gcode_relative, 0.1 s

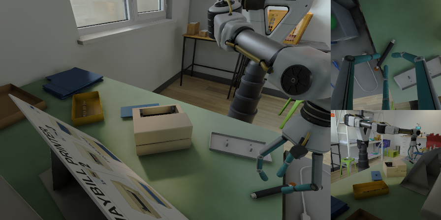R 610 210 58, 2 2 -100, -64 -77 -3, 39, tips 0 -26 199, 22 13 200, -23 13 200. Camera 986 122 455, -65 -49 -58, -61 79 2

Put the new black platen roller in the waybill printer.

G91 G1 X-0.4 Y1.0 Z-15.0
